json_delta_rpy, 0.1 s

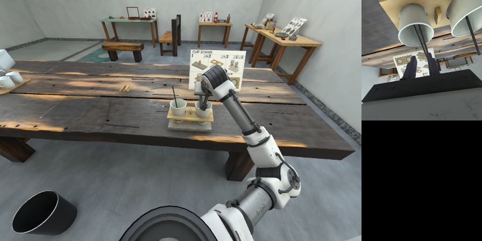R 777 -253 210, 68 -19 -71, 28 96 1, 27. Base. Camera 251 -18 563, 71 -15 -68, -21 -98 0

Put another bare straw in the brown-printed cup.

{"arm": {"position": {"x": -0.3, "y": 0.6, "z": 1.2}}}
